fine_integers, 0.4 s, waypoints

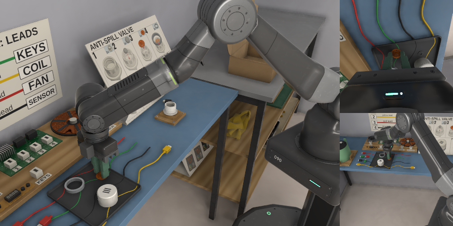R 653 -301 23, 0 0 -100, -26 97 0, 22. Camera 894 355 644, -49 -68 -54, -82 58 1
65290,-30050,2344,4110,-31115,-7,2172

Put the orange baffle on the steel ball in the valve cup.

65289,-30054,2299,4118,-31169,69,0
